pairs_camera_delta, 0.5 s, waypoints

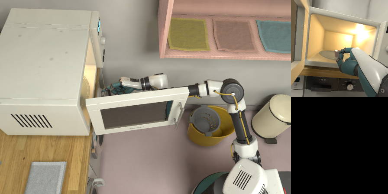R -144 -1 1111, -72 63 29, -69 -59 -42, 0, tips 33 78 94, 29 110 122, 6 40 64, -10 38 59, -22 37 55. Camera 1933, 5 -51 -86

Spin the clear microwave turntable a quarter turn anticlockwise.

position x=-29 y=+3 z=+3 rotation rx=+3.0 ry=-2.0 rz=-1.0 thumb thumb_x=+0 thumb_y=+0 thumb_z=+0 index index_x=+0 index_y=+0 index_z=+0 middle middle_x=+0 middle_y=+0 middle_z=-1 ring ring_x=+0 ring_y=+0 ring_z=+0 little little_x=+0 little_y=+0 little_z=+1
